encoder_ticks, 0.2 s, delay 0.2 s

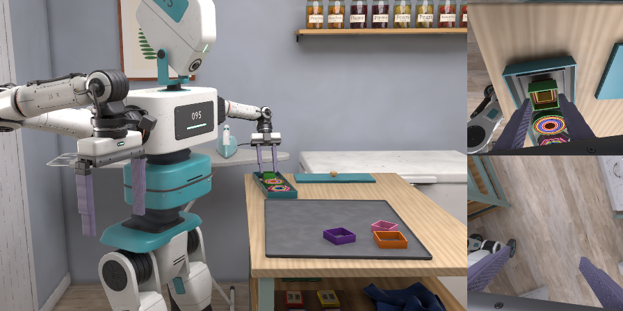R joints 36 108 -23 104 108 -100 7, 308 -522 1096, 0 0 -100, 0 -100 0, 128. L joints 93 129 -105 68 -62 90 -117, 60 668 908, 28 -36 -89, 79 61 0, 49. Torso joints 390. Base. Camera 975 -1213 1418, -49 85 -21, 87 50 -1
2456,3278,1787,3234,3276,913,2125,128,3103,3520,856,2816,1339,3068,715,49,390,0,0,2048

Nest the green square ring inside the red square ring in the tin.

2456,3278,1787,3234,3276,913,2125,128,3117,3516,829,2807,1339,3054,705,64,390,0,0,2048
